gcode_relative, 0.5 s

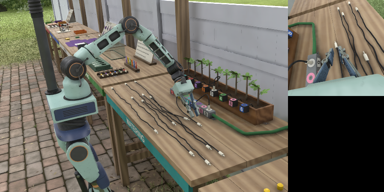R 581 -214 913, 1 -71 -71, -100 -2 1, 21. Base. Camera -160 -1485 1595, 32 88 -36, 92 -38 -9

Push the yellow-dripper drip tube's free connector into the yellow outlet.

G91 G1 X-1.2 Y-31.2 Z-25.5 A0.0 B0.0 C2.1 S20.5
